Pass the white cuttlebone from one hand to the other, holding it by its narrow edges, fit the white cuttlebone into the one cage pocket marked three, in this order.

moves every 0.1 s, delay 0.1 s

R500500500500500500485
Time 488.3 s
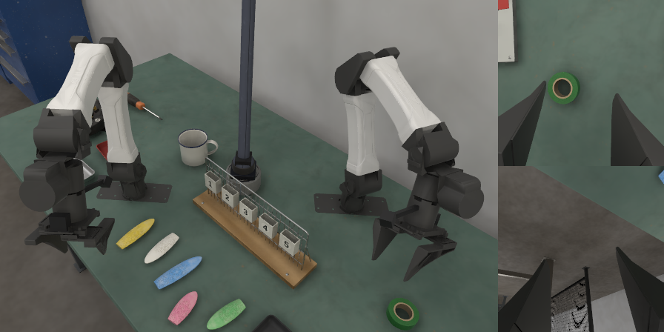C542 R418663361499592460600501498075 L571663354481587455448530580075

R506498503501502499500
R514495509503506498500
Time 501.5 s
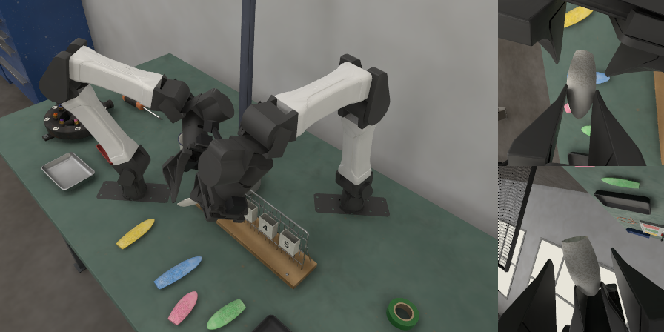C542 R468651383511539409582549530064 L475641382446584508580549536030

R493496532508499499500 L503497500498501499500
R484493544515499497500 L508494502495504498500
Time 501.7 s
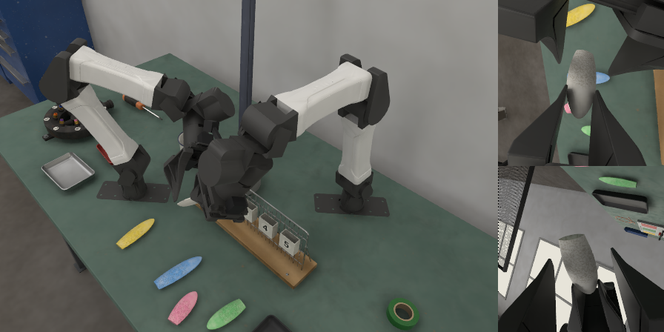C542 R469650386514540409582547533064 L475641382446584508580549536030

R475492548521500497500 L513493505491509496500
R469492546526500498500 L517495509487514494500
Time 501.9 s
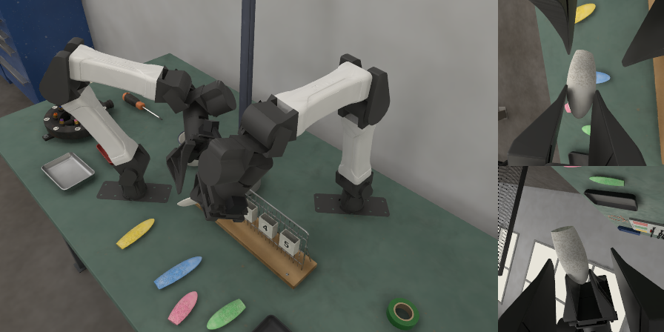C542 R469648391517543412582543537064 L475640382446584507580549534030

R466495540528501500511 L520498511485517492500
R467497534526500501500 L521501512483519491500
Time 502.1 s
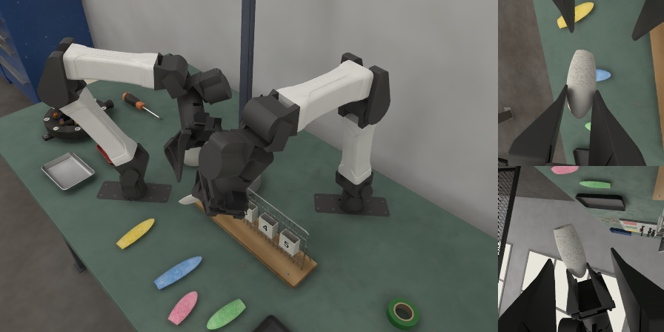C542 R467645397520552417584535542064 L476639383447585505583550527030

R472499529523499502500 L522503512482520490500
R478500524519498503500 L523504511482521490500
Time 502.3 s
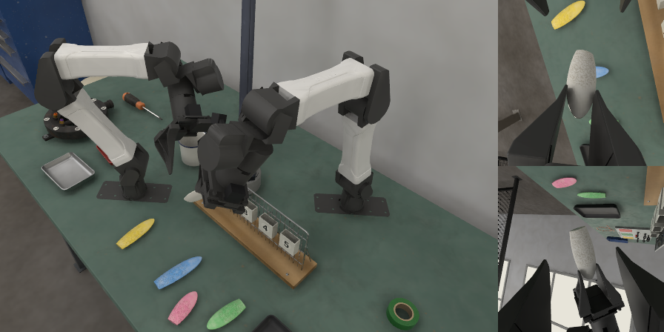C542 R463643401520561423584529546075 L478638385450587504586549516030

R484501518514498503500 L523504509482521490500
L522504508482521490500
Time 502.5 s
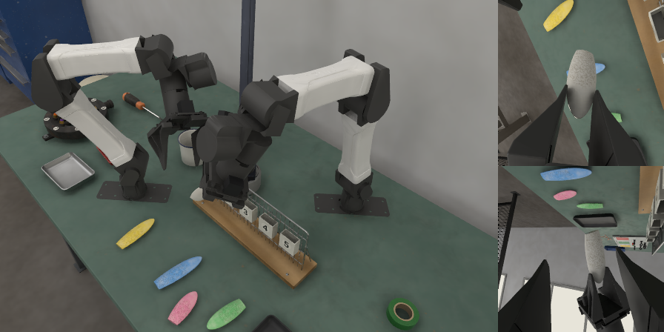C542 R460643404521567429583526549075 L480639387454589501589546504030

L522504507482522490500
L522503506482522490500
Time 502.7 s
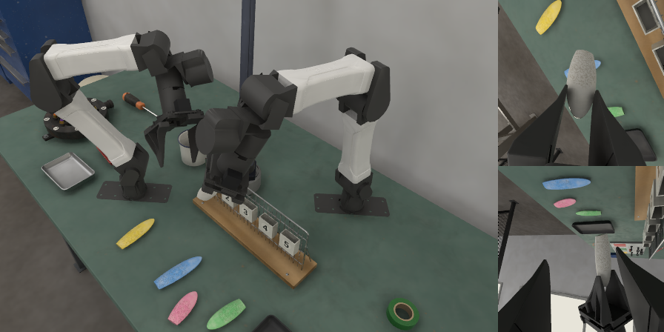C542 R458643406521570432583525551075 L483639389457590498590542492030

L522502505482522490500
L523501505482522490500
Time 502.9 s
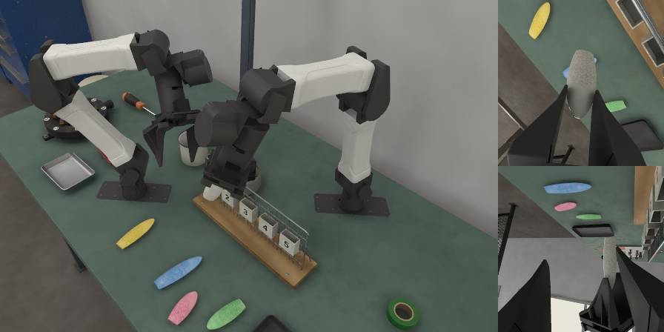C542 R458643406520571432582525551075 L485639390461592496590538479030

L523501505482522489500
L524501504483522488500
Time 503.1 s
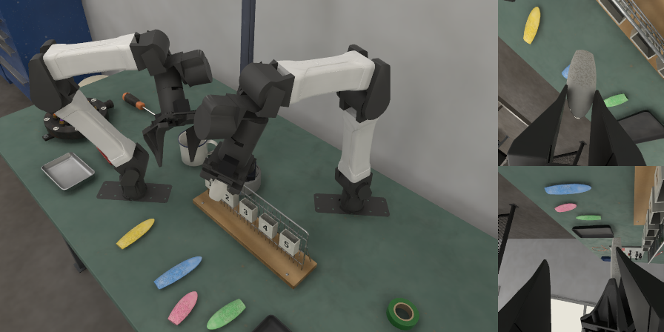C542 R458643406520571433582525551075 L487639392463593492589532468030

L524502503483521488500
L525501502483521488500
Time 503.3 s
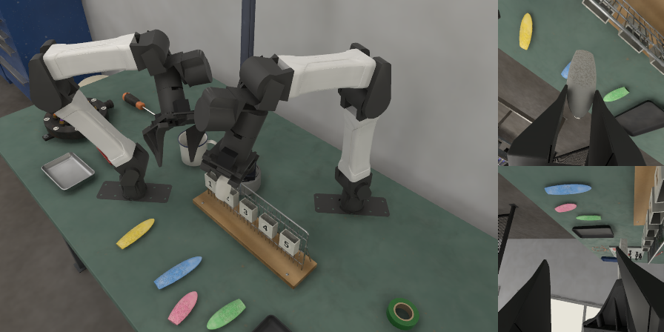C542 R458643406520571433582525551075 L490640393467594489586525457030

L525500502484521489500
L524500501485520489500
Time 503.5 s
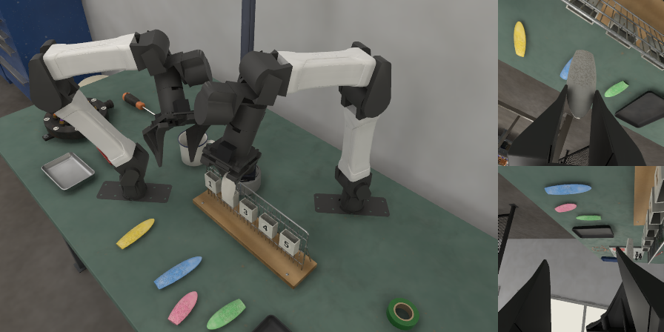C542 R458643406520571433582525551075 L492640394470594485583518447030

L520500500486517491500
L515501499488514493500
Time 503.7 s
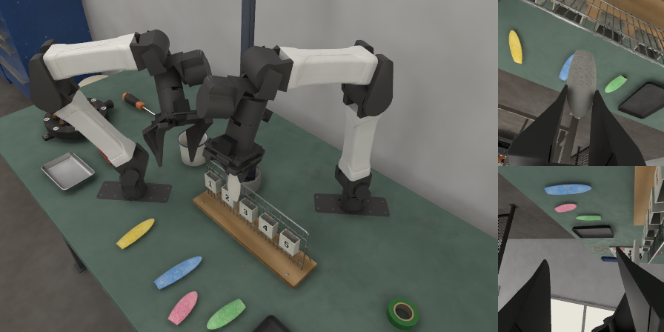C542 R458643406520571433582525551075 L495640395472594482578511439030

L511501498490510496500
L507502497
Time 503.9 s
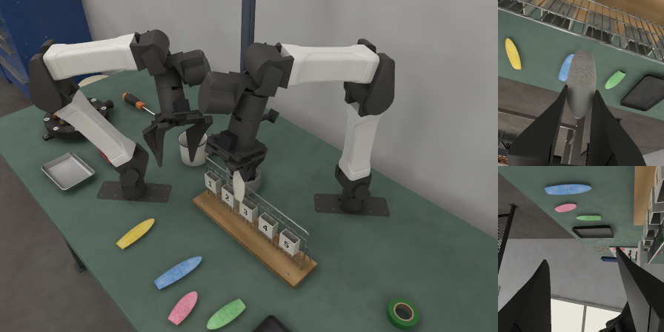C542 R458643406520571433582525551075 L497640395474594479574506433030

L504501497495504499500
hold
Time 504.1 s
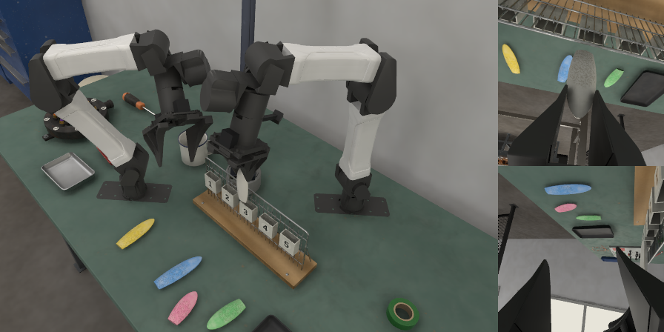C542 R458643406520571433582525551075 L499640395475594477572503431030

hold
hold
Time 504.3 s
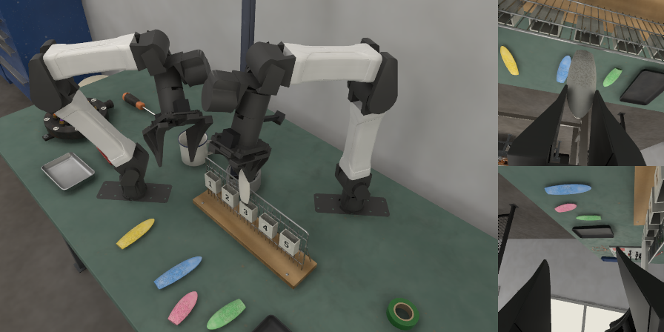C542 R458643406520571433582525551075 L499640395475594476572502430030

L501504500501501501500
L503508502503501500500
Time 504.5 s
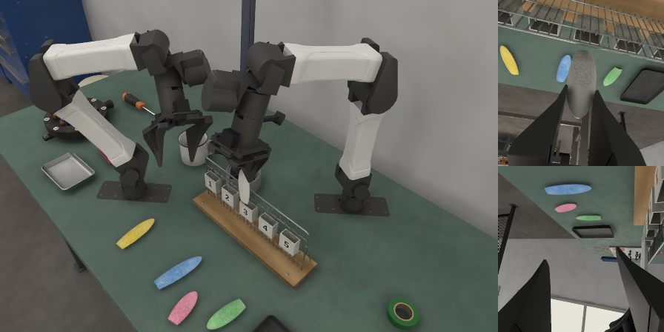C542 R458643406520571433582525551075 L499641395475594476572502430030

L504510504504501500500
L502509504
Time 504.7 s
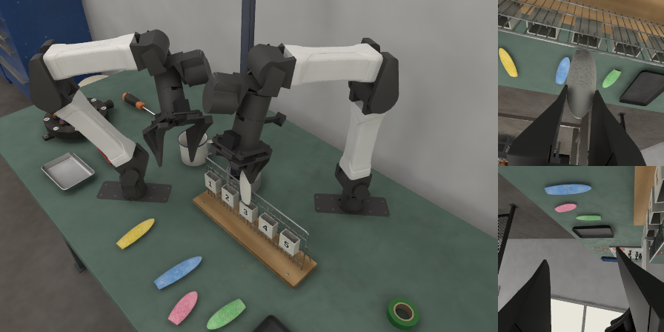C542 R458643406520571433582525551075 L500642395476595478572502431030

hold
hold
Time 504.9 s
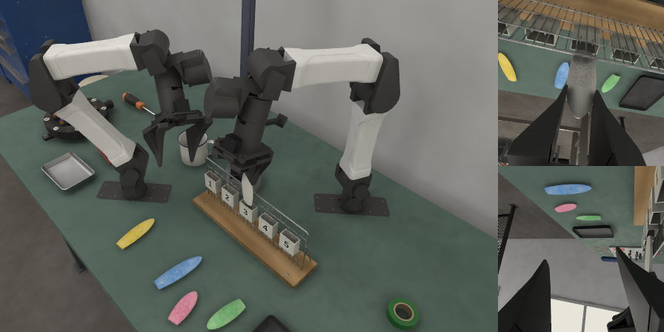C542 R458643406520571433582525551075 L501644396477595479572503431030

hold
L497500500
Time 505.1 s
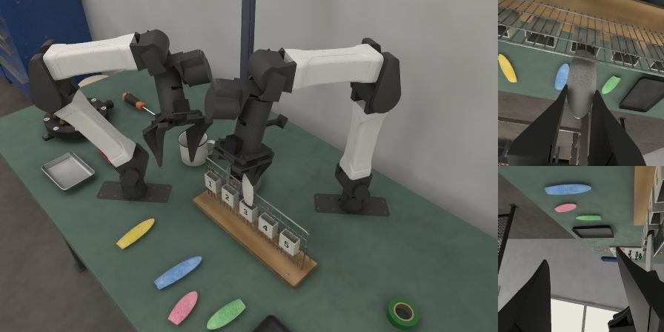C542 R458643406520571433582525551075 L501644396476595479572503430030

hold
hold
L498500501501500502500
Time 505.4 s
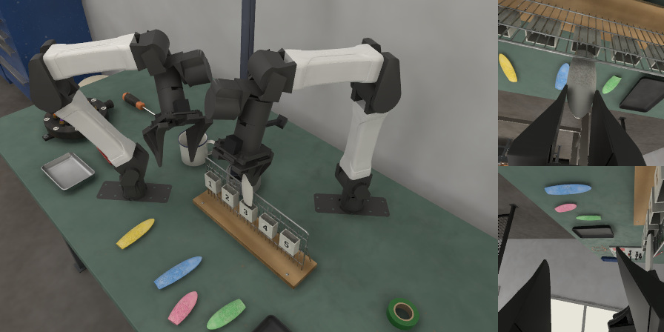C542 R458643406520571433582525551075 L501644396476595479572503430030

L499502501502499502500
L499505501
L499508501
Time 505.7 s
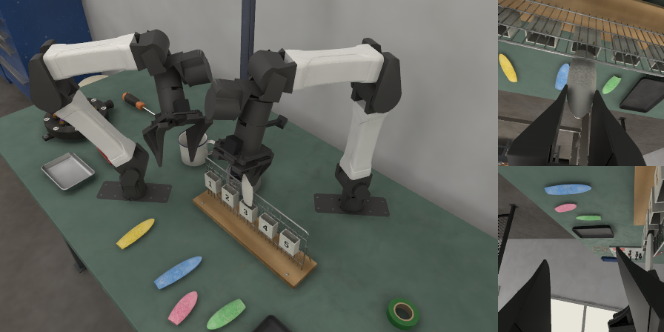C542 R458643406520571433582525551075 L501644396476595480572504431030

L498512501
L496514500
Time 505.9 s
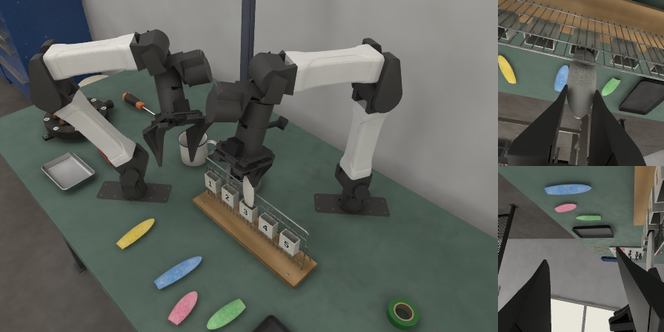C542 R458643406520571433582525551075 L501646396476595481572504431030

L495517499
L494518498
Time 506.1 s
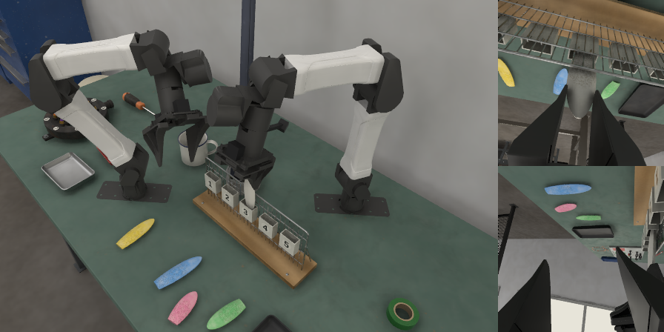C542 R458643406520571433582525551075 L502649397477595481572504431030

L493517498
L493514498499501503500
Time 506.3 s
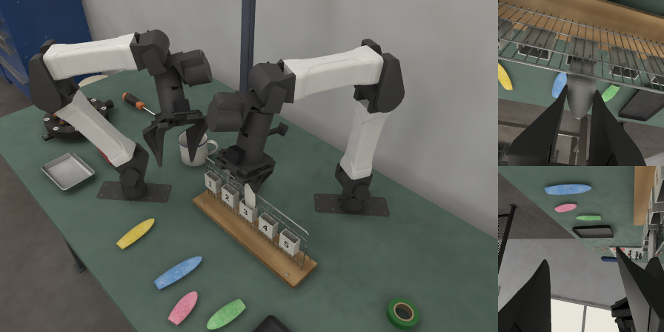C542 R458643406520571433582525551075 L502652396477596481573504431030

L493511498
L493508498
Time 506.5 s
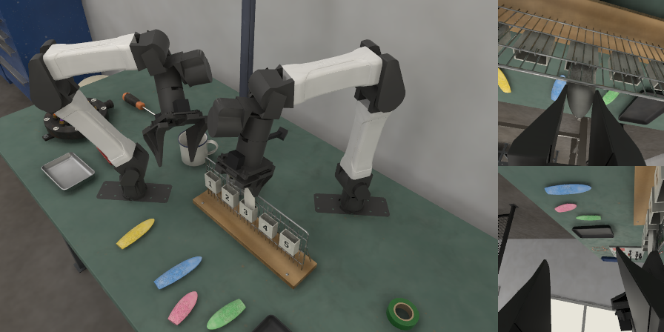C542 R458643406520571433582525551075 L502654396477595481572504431030

L494505498499501503500
hold
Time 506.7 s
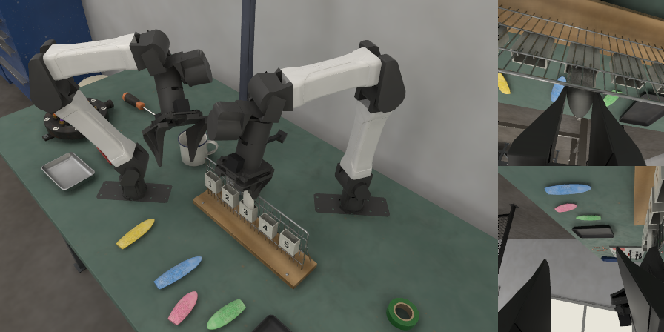C542 R458643406520571433582525551075 L501655396476595481572504431030

hold
L495502499500501502518
